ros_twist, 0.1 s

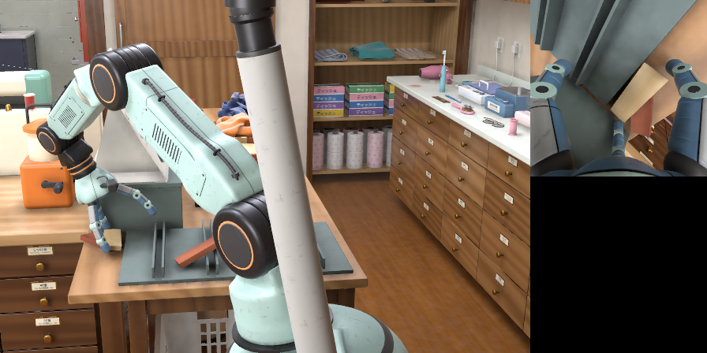R 277 -468 45, -45 -7 -89, 87 18 -45, 140, tips 0 -78 146, 68 39 146, -68 39 146. Base. Camera -26 1025 633, -1 -95 -30, -100 1 0

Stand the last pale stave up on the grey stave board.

twist: {linear: {x: 0.003, y: 0.000, z: -0.007}, angular: {x: 0.00, y: 0.00, z: 0.00}}
gripper: {position: 0.141}
thumb: {thumb_x: 0.000, thumb_y: 0.000, thumb_z: 0.000}
index: {index_x: 0.000, index_y: 0.000, index_z: 0.000}
middle: {middle_x: 0.000, middle_y: 0.000, middle_z: 0.000}
cmd_vel: {linear: {x: 0.000, y: 0.000}, angular: {z: 0.00}}
